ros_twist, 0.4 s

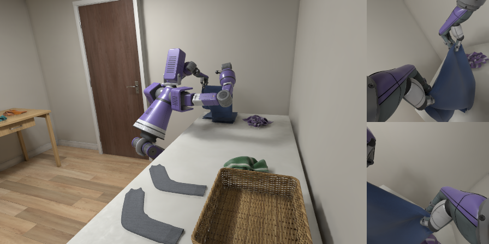R 502 -280 1100, 19 9 -98, 89 42 21, 1, tips 20 32 124, 21 50 126, 4 48 126, -13 47 122. L 400 -103 1100, 14 -2 -99, -98 13 -14, 3, tips 16 -32 124, 22 -50 126, 5 -49 126, -13 -48 122. Base. Camera -969 -1476 1393, 60 74 -30, 77 -64 -5

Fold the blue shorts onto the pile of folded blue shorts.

right_twist: {linear: {x: 0.057, y: 0.032, z: -0.088}, angular: {x: 0.00, y: 0.00, z: 0.06}}
right_gripper: {position: 0.000}
right_thumb: {thumb_x: 0.000, thumb_y: 0.000, thumb_z: 0.000}
right_index: {index_x: 0.000, index_y: 0.000, index_z: 0.000}
right_middle: {middle_x: 0.000, middle_y: 0.000, middle_z: 0.000}
right_ring: {ring_x: 0.000, ring_y: 0.000, ring_z: 0.000}
left_twist: {linear: {x: 0.055, y: 0.034, z: -0.088}, angular: {x: 0.01, y: 0.03, z: 0.13}}
left_gripper: {position: 0.000}
left_thumb: {thumb_x: 0.000, thumb_y: 0.000, thumb_z: 0.000}
left_index: {index_x: 0.000, index_y: 0.000, index_z: 0.000}
left_middle: {middle_x: 0.000, middle_y: 0.000, middle_z: 0.000}
left_ring: {ring_x: 0.000, ring_y: 0.000, ring_z: 0.000}
cmd_vel: {linear: {x: 0.000, y: 0.000}, angular: {z: 0.000}}
